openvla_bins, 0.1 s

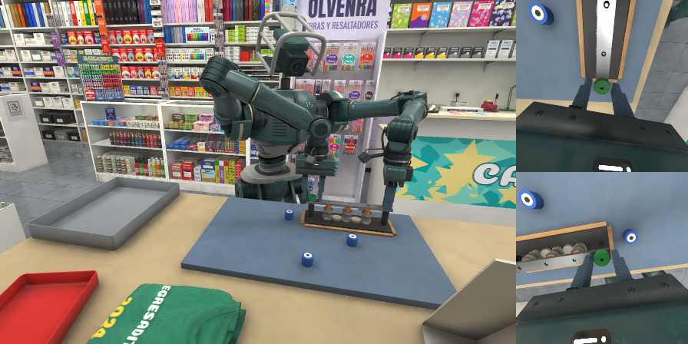R 166 71 819, -1 94 34, -99 -6 13, 35. L 377 88 777, 0 94 35, 38 -33 87, 36. Base. Camera 454, 1 -94 -35

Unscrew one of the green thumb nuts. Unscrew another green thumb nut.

128 128 128 128 168 143 82 128 128 128 128 168 143 83 128 128 128
